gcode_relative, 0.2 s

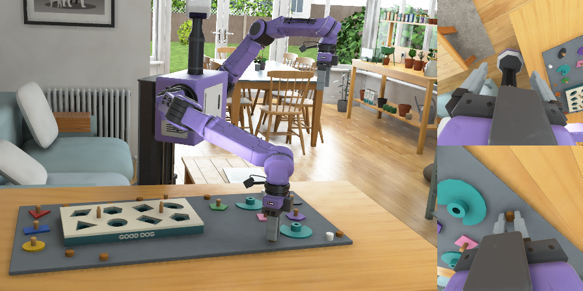R 539 -565 33, 0 0 -100, -4 -100 0, 20. L 530 94 367, 0 0 -100, 0 -100 0, 94. Base. Camera 852 -1922 658, -33 91 -26, 94 35 5

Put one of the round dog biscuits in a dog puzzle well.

T1 G91 G1 X0.9 Y0.2 Z-0.2 A0.0 B0.0 C0.0 S16.2
